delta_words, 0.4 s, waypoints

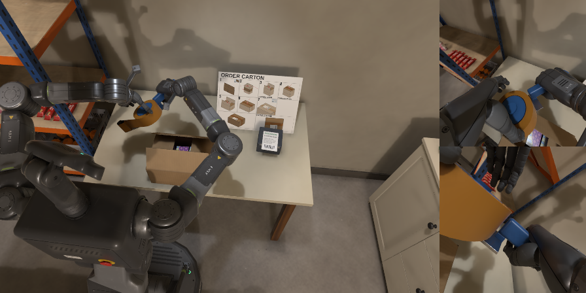R -238 950 922, -5 96 28, -83 -19 51, 0, tips 35 61 104, 20 35 72, 6 33 71, -9 30 70, -22 29 69. L -303 865 807, 50 85 13, 64 -27 -72, 96, tips 9 5 123, 21 -119 115, 2 -119 119, -13 -114 117, -28 -111 97. Base. Camera 2047, 0 82 57, 100 0 0

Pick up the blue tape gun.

R right 111 up 42 near 35 tipaway 11 ccw 10 tipright 1t499503498i501509480m500512483r499510478l501509475 L right 19 down 57 near 26 tipaway 5 cw 29 tipleft 5t502514496i500504503m501501500r500497498l500497499 B500500500
